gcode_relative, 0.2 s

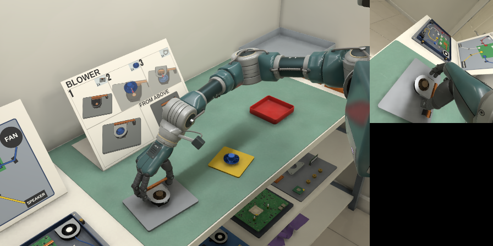R 596 50 46, 1 0 -100, 68 73 1, 74, tips 15 2 125, 24 91 126, 6 91 125, -10 40 66, -21 39 60. Base. Camera 352 823 832, 16 -80 -58, -99 -16 -5

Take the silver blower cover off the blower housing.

G91 G1 X0.2 Y0.2 Z-8.4 A0.0 B0.0 C0.0 S63.5
M100 (thumb) -0.2 7.7 0.3
M100 (index) 0.0 -7.2 0.0
M100 (middle) 0.0 -8.2 0.0
